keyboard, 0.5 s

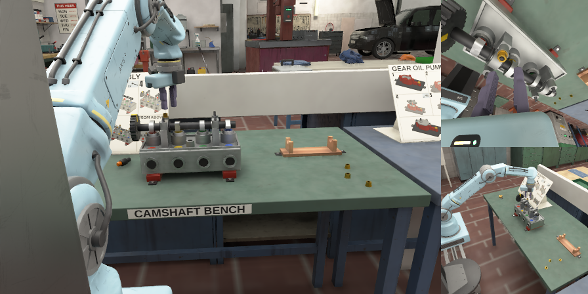R -144 194 922, 1 100 0, 58 0 81, 26. Base. Camera 395, -1 34 94, 100 2 0

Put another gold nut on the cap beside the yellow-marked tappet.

> d114 r8 s28 i4 e24 l2
